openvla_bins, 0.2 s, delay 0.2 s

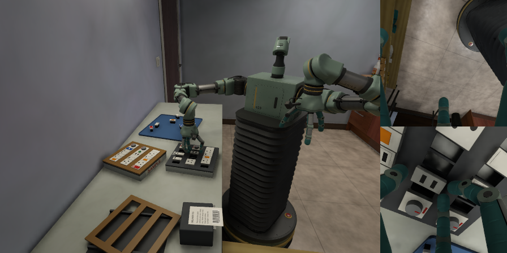R 0 125 1120, 4 92 40, -97 -6 24, 41, tips 0 -58 147, 12 8 146, -11 6 146. L 433 17 800, 1 90 43, -70 -30 65, 142, tips 0 82 147, 71 -41 147, -71 -41 147. Base. Camera 658, -1 -90 -43

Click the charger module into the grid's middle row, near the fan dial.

130 128 127 129 127 131 73 128 128 128 128 127 129 127 128 128 128 128 128 128 128 128 255 128 128 128 128 128 128 128 128 128 128 128 128
